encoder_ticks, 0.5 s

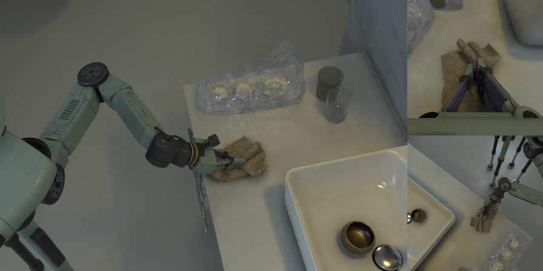R joints -21 85 81 136 137 83 -72, 603 -371 829, 60 -53 -60, -67 -75 0, 4. Torso joints 519. Camera -52 -784 2127, 44 35 -83, 55 -83 -6
1809,3019,2968,3596,3609,2989,1228,4,519

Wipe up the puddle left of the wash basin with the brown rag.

1813,3014,2969,3515,3602,2933,1284,0,519
